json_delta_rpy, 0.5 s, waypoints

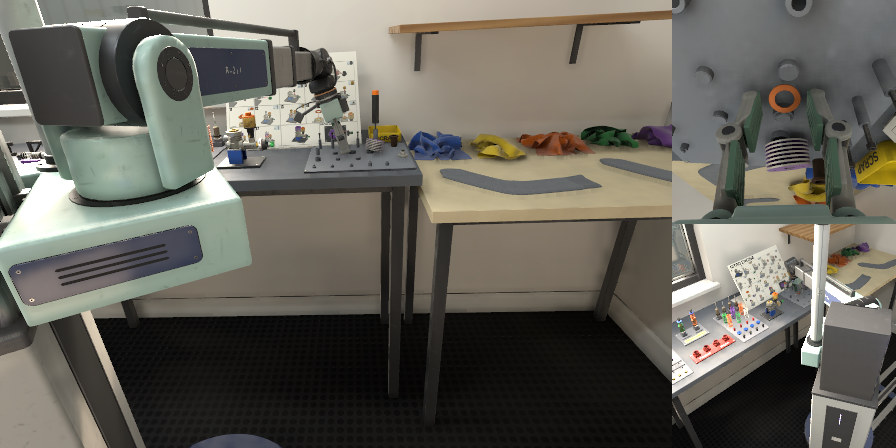R 568 425 878, 26 -14 -96, 38 92 -3, 38. Base. Camera 68 -543 1161, 39 81 -44, 89 -45 -5

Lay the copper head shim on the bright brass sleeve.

{"arm": {"position": {"x": 3.3, "y": -1.6, "z": -4.0}, "rotation": {"roll": 3.0, "pitch": 3.2, "yaw": -3.5}}}
